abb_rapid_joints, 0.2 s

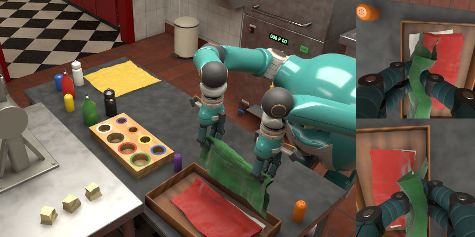R joints 134 42 -75 62 -76 105 48, 593 -71 194, 0 0 -100, -100 -6 0, 0, tips 0 -5 147, 12 5 147, -12 6 148. L joints 138 52 -84 70 -68 101 52, 584 123 197, 0 -1 -100, 100 5 0, 0, tips 0 9 146, 12 -3 147, -12 -2 147. Torso joints 363. Base. Camera 1239 531 902, -54 -62 -57, -76 65 0
T_ROB_R: MoveAbsJ [134.4,42.5,-74.5,61.7,-75.8,105.5,48.0], vmax, fine, tool0;
T_ROB_R: g_MoveTo 0.0;
T_ROB_R: Set_thumb [0.0,-5.4,146.7];
T_ROB_R: Set_index [11.5,4.7,147.3];
T_ROB_R: Set_middle [-11.5,5.7,148.2];
T_ROB_L: MoveAbsJ [138.3,52.5,-84.1,69.9,-68.5,100.8,52.0], vmax, fine, tool0;
T_ROB_L: g_MoveTo 0.0;
T_ROB_L: Set_thumb [0.0,9.1,146.1];
T_ROB_L: Set_index [11.5,-3.3,147.5];
T_ROB_L: Set_middle [-11.5,-2.3,147.4];
Set_torso [362.7];
Set_base [0.0,0.0,0.0];

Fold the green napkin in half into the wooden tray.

T_ROB_R: MoveAbsJ [134.3,42.6,-74.5,61.8,-75.8,105.4,48.2], vmax, fine, tool0;
T_ROB_R: Set_thumb [0.0,14.1,136.7];
T_ROB_R: Set_index [11.5,-10.1,140.4];
T_ROB_R: Set_middle [-11.5,-11.5,140.1];
T_ROB_L: MoveAbsJ [138.2,52.5,-84.1,70.0,-68.5,100.8,52.1], vmax, fine, tool0;
T_ROB_L: Set_thumb [0.0,-9.5,136.4];
T_ROB_L: Set_index [11.5,11.3,140.6];
T_ROB_L: Set_middle [-11.5,12.4,139.6];
